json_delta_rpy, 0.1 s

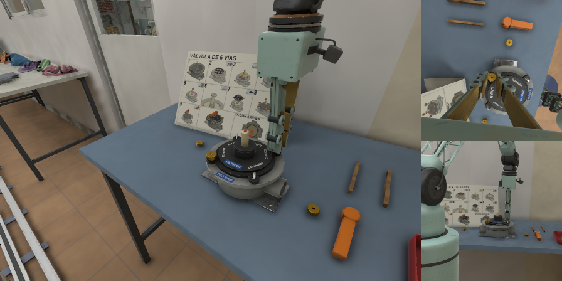R 699 -344 124, 0 0 -100, -100 3 0, 22. Base. Camera 275 -490 406, 64 55 -54, 62 -78 -6

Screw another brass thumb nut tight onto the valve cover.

{"arm": {"rotation": {"roll": 0.0, "pitch": -0.2, "yaw": -8.8}, "grip": 0.07}}
